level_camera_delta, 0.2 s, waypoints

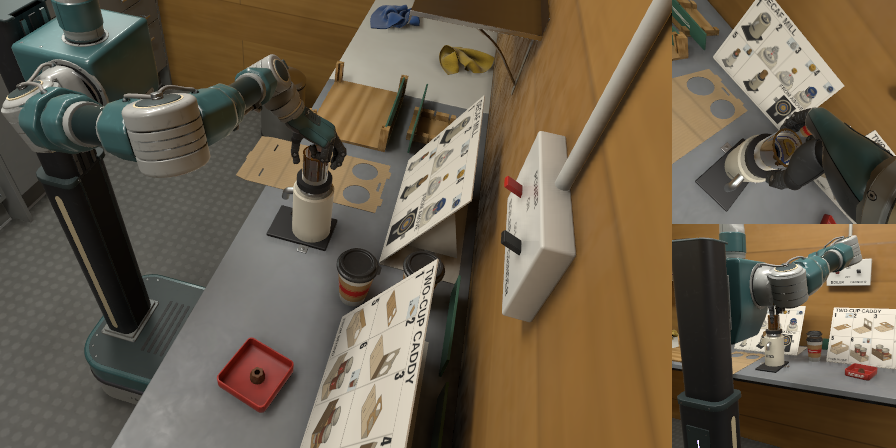R 11 682 846, -1 100 -1, 100 1 -1, 67, tips 15 6 124, 24 88 126, 7 88 126, -10 40 66, -22 39 60. Base. Camera 912, 6 72 69, 100 -8 0

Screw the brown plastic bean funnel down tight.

R501500500501461500499t500500500i500500500m500500500r500500500l500500500 B500500500
